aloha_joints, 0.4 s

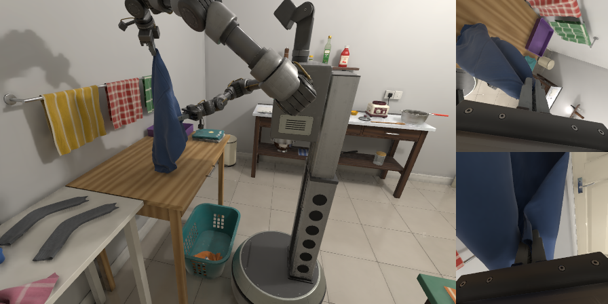R joints 72 36 -99 106 13 -9 71, 594 0 393, 49 87 -9, -87 49 0, 3. L joints 131 6 -126 51 -27 64 14, 675 13 695, 16 -62 -77, 18 -74 64, 3. Torso joints 794. Base. Camera 129 993 714, 18 -89 -42, -98 -21 2
[2.288, 0.099, -2.205, 0.890, -0.475, 1.108, 0.245, 0.03, 1.256, 0.632, -1.729, 1.857, 0.224, -0.162, 1.240, 0.03, 0.794, 0.000, 0.000, 0.000]

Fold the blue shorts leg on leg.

[2.314, 0.154, -2.150, 1.020, -0.567, 0.889, 0.365, 0.00, 1.325, 0.752, -1.738, 1.997, 0.133, -0.248, 1.204, 0.00, 0.794, 0.000, 0.000, 0.000]
